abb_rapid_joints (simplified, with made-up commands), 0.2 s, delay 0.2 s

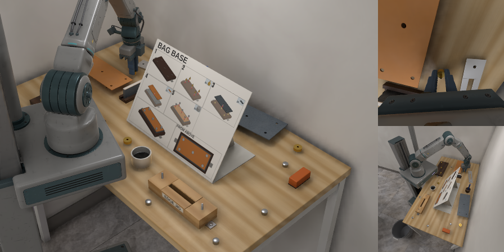R joints -54 58 1 83 -1 39 -77, 408 482 30, 0 1 -100, 75 66 1, 16. Torso joints 599. Base. Camera -165 -1284 1202, 33 72 -62, 91 -41 0
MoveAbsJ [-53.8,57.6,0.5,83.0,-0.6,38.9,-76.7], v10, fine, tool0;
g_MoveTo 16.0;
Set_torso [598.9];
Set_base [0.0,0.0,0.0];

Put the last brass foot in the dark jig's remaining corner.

MoveAbsJ [-59.3,49.9,-1.1,92.0,1.5,37.6,-72.2], v300, fine, tool0;
g_MoveTo 0.0;
